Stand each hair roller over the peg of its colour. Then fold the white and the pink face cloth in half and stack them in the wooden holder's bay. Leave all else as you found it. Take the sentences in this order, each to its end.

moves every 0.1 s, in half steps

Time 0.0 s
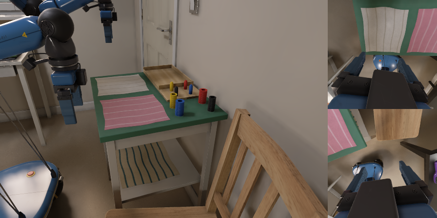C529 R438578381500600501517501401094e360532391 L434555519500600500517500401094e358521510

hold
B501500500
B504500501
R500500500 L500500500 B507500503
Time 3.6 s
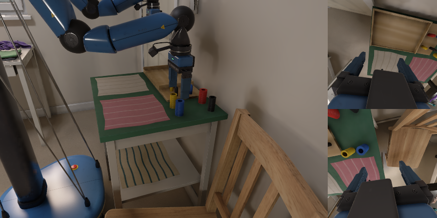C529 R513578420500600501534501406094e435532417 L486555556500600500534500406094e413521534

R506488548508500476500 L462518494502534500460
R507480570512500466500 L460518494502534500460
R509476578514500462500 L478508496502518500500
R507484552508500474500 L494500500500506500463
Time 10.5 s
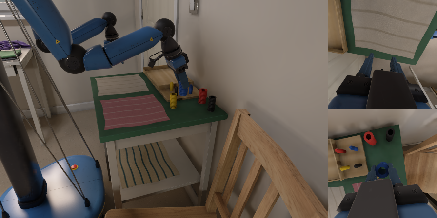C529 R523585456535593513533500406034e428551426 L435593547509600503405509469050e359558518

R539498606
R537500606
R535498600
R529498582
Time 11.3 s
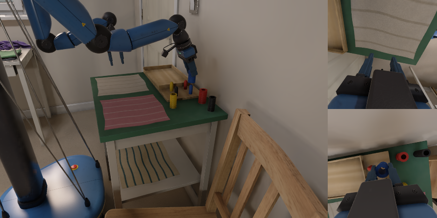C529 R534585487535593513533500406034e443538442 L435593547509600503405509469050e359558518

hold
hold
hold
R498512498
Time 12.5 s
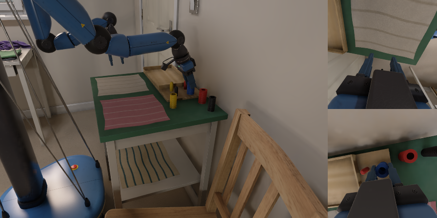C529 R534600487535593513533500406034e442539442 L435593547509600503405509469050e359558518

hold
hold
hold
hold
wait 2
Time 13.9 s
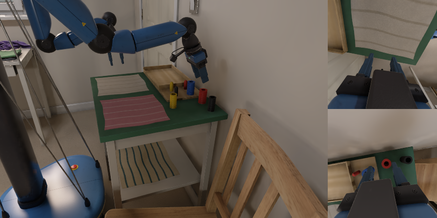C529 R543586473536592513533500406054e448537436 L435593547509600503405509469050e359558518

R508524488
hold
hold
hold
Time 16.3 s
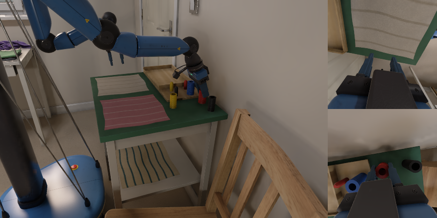C529 R546603471535593513534500406034e451534437 L435593547509600503405509469050e359558518

R500430500
R494408506500502500500
R486406520500506500500
R469434556498512500500
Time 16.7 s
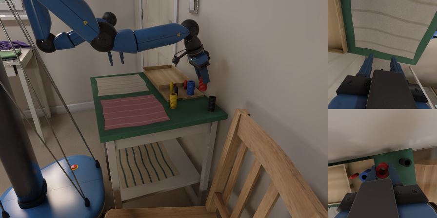C529 R545585473536592513532500405034e449536437 L435593547509600503405509469050e359558518

R451468593498518500500
R441490609500522500500
R441500607500520500500
R455516580500514500500
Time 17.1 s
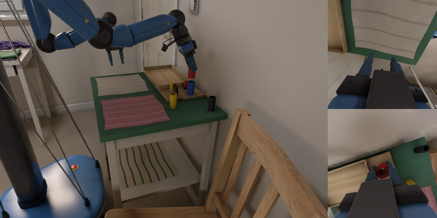C529 R533581494537593506518499402034e444535448 L435593547509600503405509469050e359558518

R470526548502510500500
R486520520
hold
R500500500
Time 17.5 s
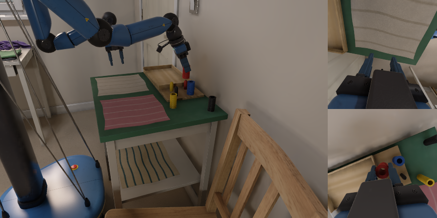C529 R529585501538593505513500401034e442535451 L435593547509600503405509469050e359558518

hold
hold
hold
hold
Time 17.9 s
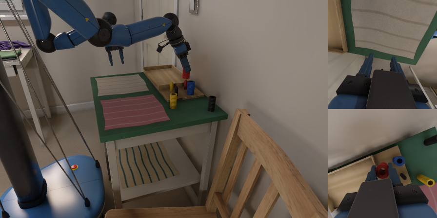C529 R529585501538593505513500401034e442535451 L435593547509600503405509469050e359558518

R500498500
hold
hold
hold
R500514500
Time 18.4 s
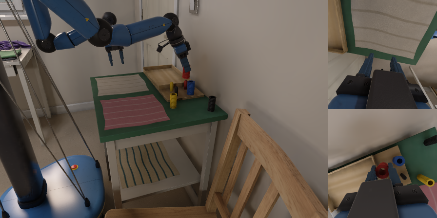C529 R529585501538593505513500401034e442535451 L435593547509600503405509469050e359558518

R500526498
R500530498
R498530500
R498538500
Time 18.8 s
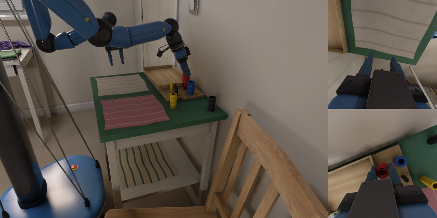C529 R529592501537593505513500401034e442535451 L435593547509600503405509469050e359558518

R500544500
R500536500
R500524500500500500514
R498512500
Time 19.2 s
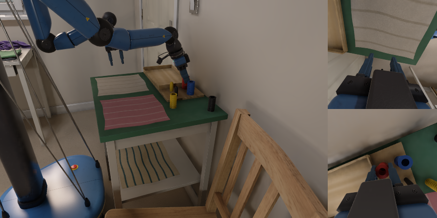C529 R529600501537593505513500401034e443534452 L435593547509600503405509469050e359558518

hold
hold
hold
R500500500
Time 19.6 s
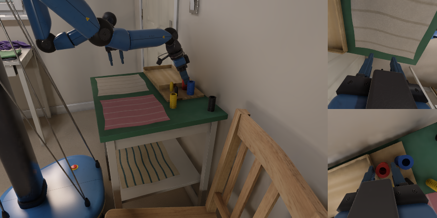C529 R529600501537593505513500401048e443534452 L435593547509600503405509469050e359558518

hold
hold
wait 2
R500466500
R502434494
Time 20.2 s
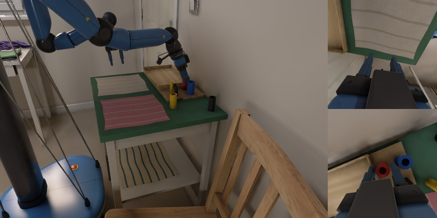C529 R529597501537593505513500401048e443535451 L435593547509600503405509469050e359558518

R514428470500496500500
R525442438500492502500
R539468410500490502500
R549490394500488500500
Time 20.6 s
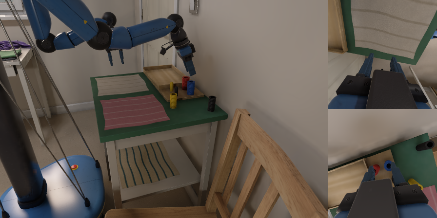C529 R534585489537593507519500402048e444537445 L435593547509600503405509469050e359558518

R551500385498486500500
R549500386498486500500
R549498388500488500500
R547502394500488500500
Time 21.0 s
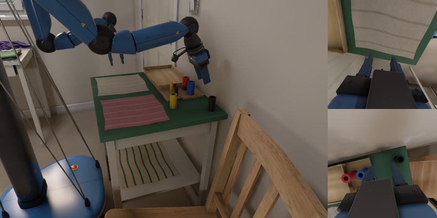C529 R546585464536593511529500404048e449537433 L435593547509600503405509469050e359558518

R535520420498490500500
R520532452
R508522480500498500500
R502508496
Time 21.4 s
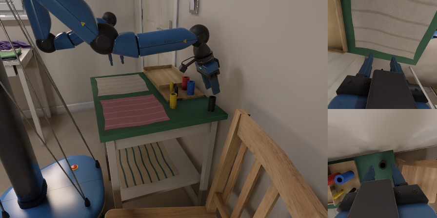C529 R551590451535593512534500406048e452535428 L435593547509600503405509469050e359558518

hold
hold
R504526502
R508552504
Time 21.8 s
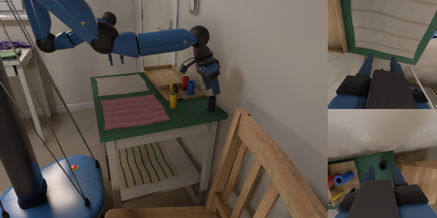C529 R552592451535593512534500406048e453535428 L435593547509600503405509469050e359558518

R506560504
R504550502
R500530500
R498508500
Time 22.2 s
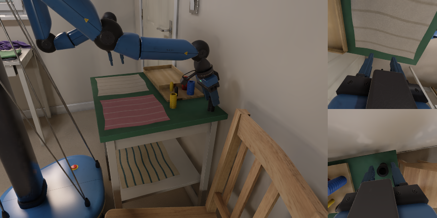C529 R553603452535593512533500406048e455532429 L435593547509600503405509469050e359558518

hold
R498498500500500498460
R500498500500500500460
R500500500500500500460
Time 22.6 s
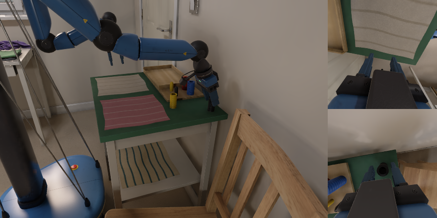C529 R552603452535593512533500406048e455533429 L435593547509600503405509469050e359558518

hold
R500500500500500500460
R500498500500500500471
hold
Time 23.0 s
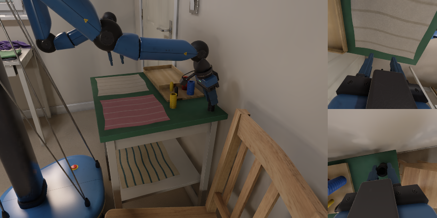C529 R552603452535593512533500406029e455533429 L435593547509600503405509469050e359558518

hold
hold
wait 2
R500474500
R498444502
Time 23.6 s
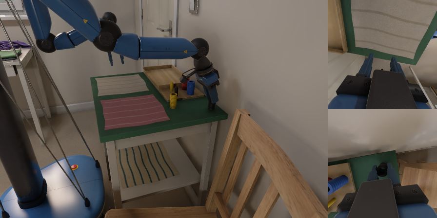C529 R553599452536593512533500406028e454533429 L435593547509600503405509469050e359558518

R488426510
R472422520
R446444541
R427472561
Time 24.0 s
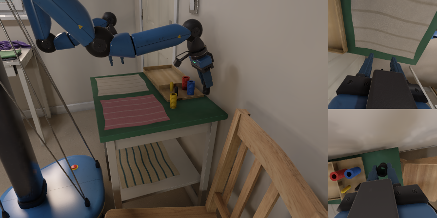C529 R544585459536593512534500406028e448538430 L435593547509600503405509469050e359558518

R417492569
R415500571
R415504569
R419502565
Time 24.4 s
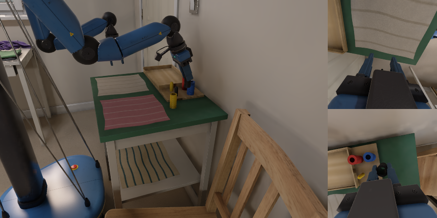C529 R525585474536593512534499406028e435546434 L435593547509600503405509469050e359558518

R433502555
R450502539
R474502520
hold
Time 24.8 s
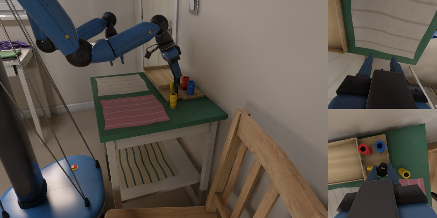C529 R516585481536593512534499406028e428549435 L435593547509600503405509469050e359558518

hold
hold
hold
hold
R498512500
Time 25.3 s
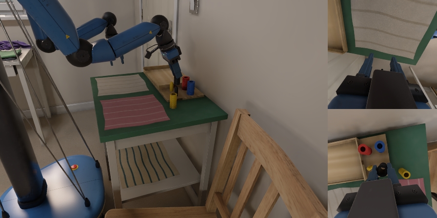C529 R517585481535593512534500406028e428549435 L435593547509600503405509469050e359558518

R498526498
R498530498
R498530498
R498538498
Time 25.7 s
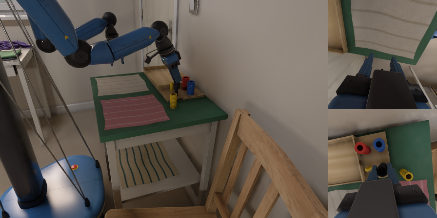C529 R516592481535593512534500406028e427550435 L435593547509600503405509469050e359558518

R500544500
R500538500
R500526500500500500513
R500512500
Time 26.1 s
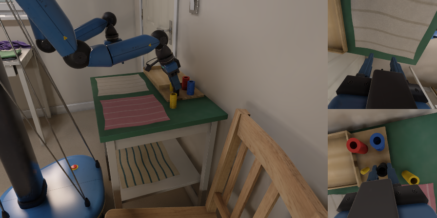C529 R516599480535593512534500406028e426550434 L435593547509600503405509469050e359558518

hold
hold
hold
hold
R500474500
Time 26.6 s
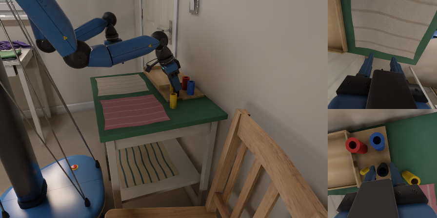C529 R516600481535593512534500406041e426550434 L435593547509600503405509469050e359558518

R498448494500500500507
R492438470
R485446442
R481468418
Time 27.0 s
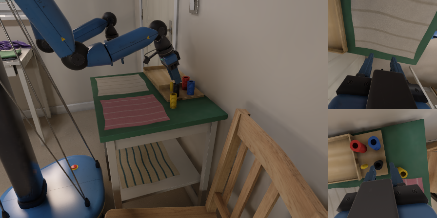C529 R515589476535593512534500406041e424551431 L435593547509600503405509469050e359558518

R477492406
R481514426500502500500
R490522454
R496516478500500500500
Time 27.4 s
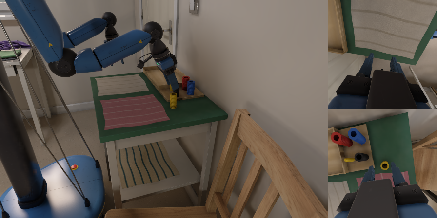C529 R511589458536593512533500406048e417555424 L435593547509600503405509469050e359558518

hold
hold
hold
R504526502
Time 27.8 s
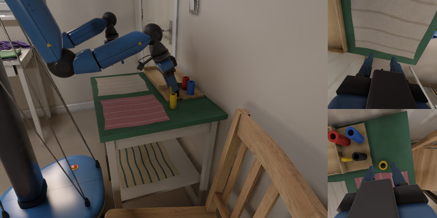C529 R511590458536593513533500406048e417555424 L435593547509600503405509469050e359558518

R508554502
R506560502
R502552500
R500530500
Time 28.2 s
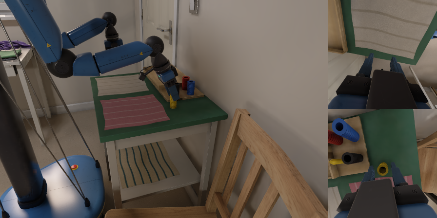C529 R512602458535593512533500406048e416555424 L435593547509600503405509469050e359558518

hold
hold
R498498500500500500460
R498500500500500500460
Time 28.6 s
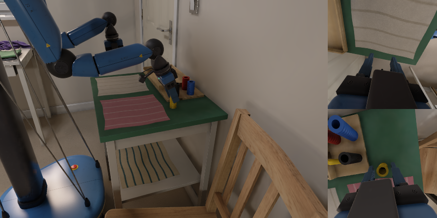C529 R512603458536593513533500406048e416555424 L435593547509600503405509469050e359558518

R500500500500500500460
hold
R500500500500500500465
hold
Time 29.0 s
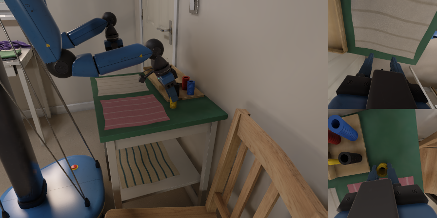C529 R512603458536593513533500406028e416555424 L435593547509600503405509469050e359558518

hold
R500498500
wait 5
R500474500
R500444500
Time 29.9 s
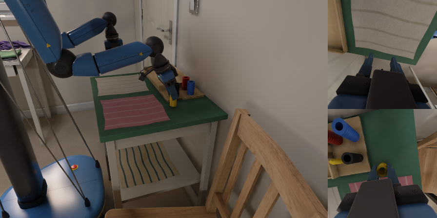C529 R512599458536593513533500406028e416555424 L435593547509600503405509469050e359558518

R500422502
R500414508
R498428538
R499452572
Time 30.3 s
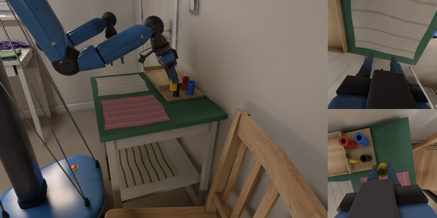C529 R512584462536593513533500406028e420554426 L435593547509600503405509469050e359558518

R499476596
R499492606
R499500608
R499502600
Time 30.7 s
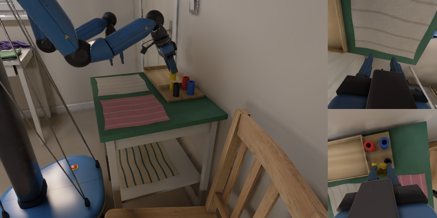C529 R512581484535593512533499406028e426549436 L435593547509600503405509469050e359558518

R499514572
R498524540
R498518516
hold
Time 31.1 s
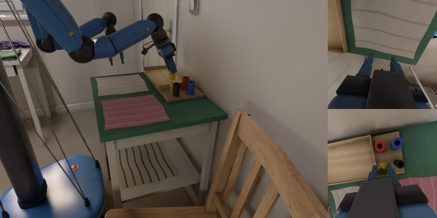C529 R512585495535593512533500406028e428547441 L435593547509600503405509469050e359558518

hold
R500500500
R500502500
R498512498
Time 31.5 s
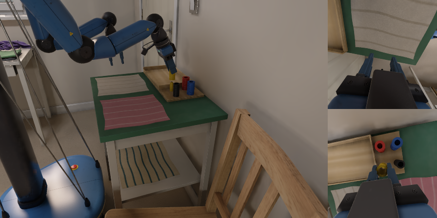C529 R511586495535593512533500406028e428547441 L435593547509600503405509469050e359558518

R496526498
R496530498
R498530498
R500538500
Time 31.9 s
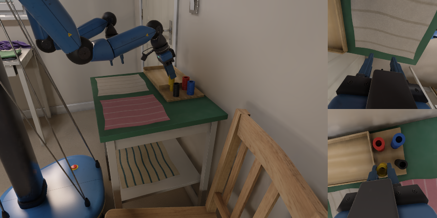C529 R511592495535593512533500406028e427548440 L435593547509600503405509469050e359558518

R500544500
R498538500
R498526500500500500514
R500512500
